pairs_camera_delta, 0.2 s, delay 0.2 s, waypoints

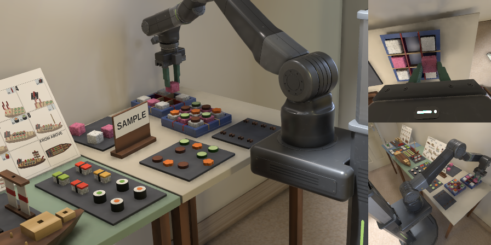R -44 -149 2256, 6 92 38, 72 -31 63, 37. Base. Camera 800, -6 -92 -38

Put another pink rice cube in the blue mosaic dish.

position x=+2 y=+17 z=+7 grip=-3 | base forward=+0 left=+0 turn_left=+0.0
